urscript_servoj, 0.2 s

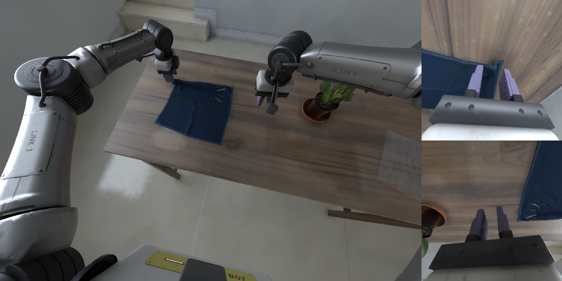R joints 111 23 -119 91 -70 70 -128, 560 -105 141, 0 0 -100, -13 99 0, 22. L joints 88 31 -102 58 95 -79 -62, 677 286 54, 0 0 -100, 100 2 0, 34. Torso joints 305. Base. Camera 215 11 568, 35 7 -93, 20 -98 0
servoj([1.9316, 0.4064, -2.0755, 1.5909, -1.2272, 1.2279, -2.2301]) # right
rq_move(196) # right
servoj([1.5446, 0.5398, -1.7764, 1.0114, 1.6647, -1.3724, -1.0837]) # left
rq_move(162) # left
set_torso([0.305])
set_base([0.000, 0.000, 0.0000])

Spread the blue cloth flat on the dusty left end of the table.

servoj([1.5447, 0.5400, -1.7762, 1.0141, 1.6641, -1.3718, -1.0787]) # left
